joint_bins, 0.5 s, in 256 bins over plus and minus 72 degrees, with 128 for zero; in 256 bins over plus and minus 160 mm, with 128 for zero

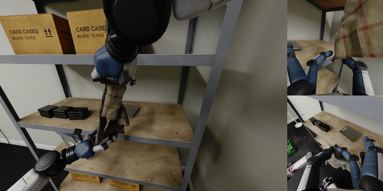R joints 163 3 73 101 -71 -31 146, 437 224 1293, 51 65 -56, 79 -62 0, 0, tips 0 -9 145, 23 78 145, 0 6 148, -23 78 145. L joints 162 141 21 128 131 36 -162, 467 268 1023, 68 -71 18, -73 -68 10, 13, tips 0 17 145, 23 -103 129, 0 -14 147, -23 -103 129. Torso joints 183. Camera 180 28 1363, 88 28 -38, 30 -95 0

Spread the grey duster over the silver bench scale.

128 128 128 128 128 128 128 0 128 128 128 128 128 128 128 128 128 128 128 128 128 128 128 128 128 128 128 0 128 121 128 128 128 128 128 136 127 128 128 128 128
